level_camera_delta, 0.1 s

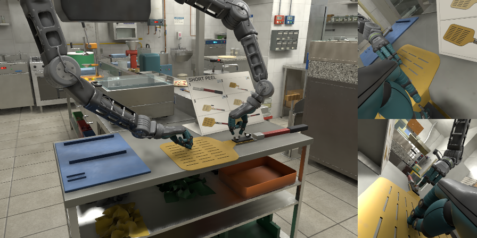R 32 472 1096, 54 84 5, 80 -53 29, 0, tips 15 51 122, 25 53 126, 6 54 127, -10 42 59. L 255 429 1159, 0 100 1, 100 0 8, 9, tips 15 -30 124, 15 -64 126, 7 -44 74, -10 -40 66. Base. Camera 484, 0 30 95, 100 1 0

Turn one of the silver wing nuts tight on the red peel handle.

R497510499499500502500t501498500i498494498m500494497r500500500 L500500500499435500500t500500500i500500500m500500500r500500500 B500500500
